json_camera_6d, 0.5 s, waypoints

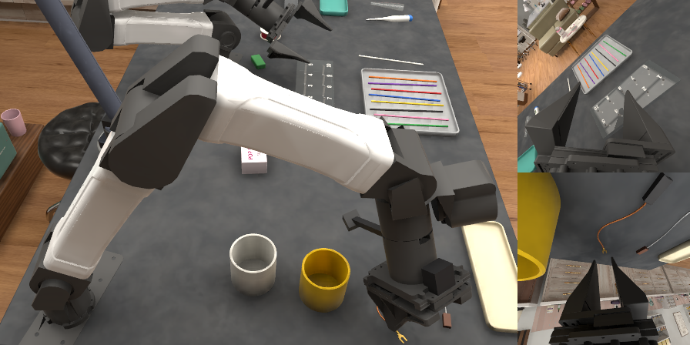R 186 193 633, 25 92 30, 85 -35 39, 25. L 115 -259 957, 82 55 12, -56 83 4, 75. Camera 622, 1 -70 -72
{"right": {"position": [0.186, 0.193, 0.633], "rotation": [-0.465, -0.162, 0.870, 0.850, -0.355, 0.388], "gripper": 0.025}, "left": {"position": [0.115, -0.259, 0.957], "rotation": [0.078, 0.104, -0.992, -0.563, 0.825, 0.043], "gripper": 0.075}}

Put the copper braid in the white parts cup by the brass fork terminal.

{"right": {"position": [0.189, 0.195, 0.637], "rotation": [-0.465, -0.162, 0.870, 0.851, -0.355, 0.388], "gripper": 0.025}, "left": {"position": [0.115, -0.259, 0.956], "rotation": [0.078, 0.104, -0.992, -0.563, 0.825, 0.043], "gripper": 0.075}}
